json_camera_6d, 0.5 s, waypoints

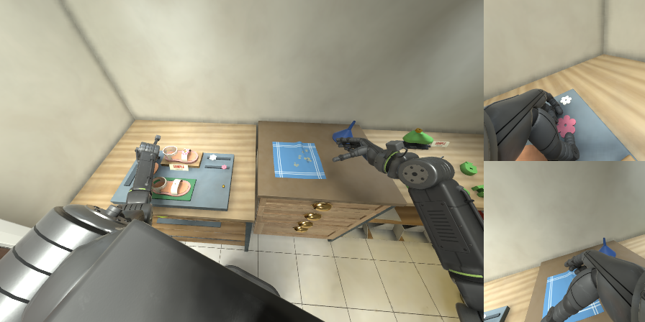R 312 -38 525, -75 6 66, 46 -66 59, 81, tips 13 -10 103, 18 89 104, 3 90 105, -11 90 102, -24 88 86. L -460 -18 829, 5 23 97, 99 9 -7, 21, tips 13 -16 91, 14 -63 91, 5 -37 63, -9 -34 56, -18 -33 50. Base. Camera 666, 0 -63 -78
{"right": {"position": [0.312, -0.038, 0.525], "rotation": [-0.466, -0.750, -0.469, 0.464, -0.659, 0.592], "gripper": 0.081, "thumb": [0.013, -0.010, 0.103], "index": [0.018, 0.089, 0.104], "middle": [0.003, 0.090, 0.105], "ring": [-0.011, 0.090, 0.102], "little": [-0.024, 0.088, 0.086]}, "left": {"position": [-0.460, -0.018, 0.829], "rotation": [0.103, -0.969, 0.224, 0.994, 0.089, -0.071], "gripper": 0.021, "thumb": [0.013, -0.016, 0.091], "index": [0.014, -0.063, 0.091], "middle": [0.005, -0.037, 0.063], "ring": [-0.009, -0.034, 0.056], "little": [-0.018, -0.033, 0.050]}, "base": [0.000, 0.000, 0.000]}

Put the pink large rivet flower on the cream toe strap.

{"right": {"position": [0.313, -0.037, 0.525], "rotation": [-0.466, -0.750, -0.470, 0.464, -0.659, 0.592], "gripper": 0.081, "thumb": [0.013, -0.010, 0.103], "index": [0.018, 0.089, 0.104], "middle": [0.003, 0.090, 0.105], "ring": [-0.011, 0.090, 0.102], "little": [-0.024, 0.088, 0.086]}, "left": {"position": [-0.460, -0.015, 0.833], "rotation": [0.103, -0.969, 0.223, 0.994, 0.089, -0.071], "gripper": 0.017, "thumb": [0.014, -0.021, 0.090], "index": [0.014, -0.058, 0.091], "middle": [0.005, -0.037, 0.063], "ring": [-0.009, -0.034, 0.056], "little": [-0.018, -0.033, 0.050]}, "base": [0.000, 0.000, 0.000]}
